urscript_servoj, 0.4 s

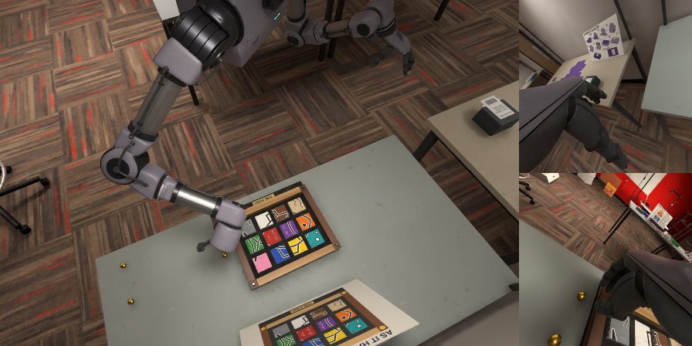R joints -33 50 107 73 -92 -130, 134 -435 75, 0 0 -100, -75 66 0, 25, tips 15 26 124, 22 67 126, 5 66 125, -11 40 66, -27 38 59. L joints -7 20 133 9 -90 22, 410 339 276, 0 0 -100, -98 -18 0, 96, tips 15 12 123, 26 -105 124, 5 -106 125, -16 -106 122, -40 -102 103. Torso joints 612. Base. Camera 447 -632 1031, -28 41 -87, 87 50 -5
servoj([-0.5784, 0.8644, 1.8713, 1.2727, -1.5983, -2.2702]) # right
rq_move(188) # right
set_thumb([0.015, 0.026, 0.124]) # right
set_index([0.022, 0.067, 0.126]) # right
set_middle([0.005, 0.066, 0.125]) # right
set_ring([-0.011, 0.040, 0.066]) # right
set_little([-0.027, 0.038, 0.059]) # right
servoj([-0.1210, 0.3546, 2.3262, 0.1550, -1.5623, 0.3872]) # left
rq_move(0) # left
set_thumb([0.015, 0.012, 0.123]) # left
set_index([0.026, -0.105, 0.124]) # left
set_middle([0.005, -0.106, 0.125]) # left
set_ring([-0.016, -0.106, 0.122]) # left
set_little([-0.040, -0.102, 0.103]) # left
set_torso([0.612])
set_base([0.000, 0.000, 0.0000])

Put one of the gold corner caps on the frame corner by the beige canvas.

servoj([-0.5976, 0.8503, 1.8419, 1.2160, -1.6175, -2.3718]) # right
servoj([-0.1201, 0.3503, 2.3260, 0.1512, -1.5633, 0.3838]) # left
